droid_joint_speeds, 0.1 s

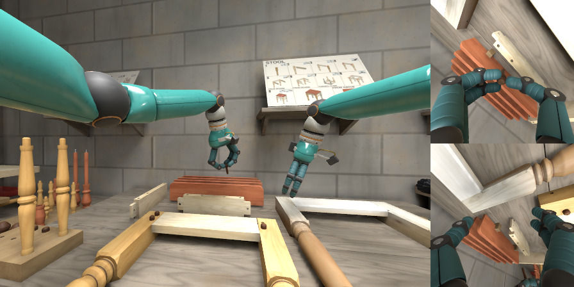R joints 111 43 -76 50 95 -66 -129, 739 -119 824, 27 25 -93, -92 37 -17, 98, tips 0 -58 145, 12 56 147, -12 57 147. L joints 106 35 -49 51 63 -81 -10, 752 100 870, 36 -12 -92, -64 69 -34, 6, tips 0 14 129, 12 -9 130, -12 -9 131. Torso joints 365. Base. Head 12 0. Camera 181 19 959, 98 21 -1, 21 -98 0

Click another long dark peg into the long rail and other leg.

[0.00, 0.00, 0.00, 0.00, 0.00, 0.00, 0.00, 0.22, 0.000, 0.000, 0.000, 0.000, 0.000, 0.000, 0.000, 0.000, 0.000, 0.08, -0.43, -0.06, -0.22, 0.15, -0.28, -0.46, 0.99, 0.000, 0.000, 0.000, 0.000, 0.000, 0.000, 0.000, 0.000, 0.000, 0.000, 0.000, 0.000, 0.00, 0.00, 0.00]
